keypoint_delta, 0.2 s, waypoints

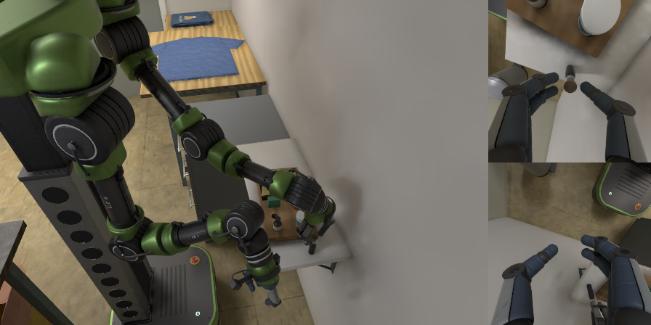R 27 782 373, 0 100 0, -58 0 82, 35, tips 0 -27 145, 12 25 147, -12 25 147. L 197 811 564, 0 100 0, 89 0 46, 32, tips 0 25 145, 12 -24 146, -12 -25 146. Base. Camera 904, -2 67 74, 100 2 0

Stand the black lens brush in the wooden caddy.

R500500500503500496498500504t500500500i500500500m500500500 L500534500495500497506500503t500495498i500504499m500504499 B500500500
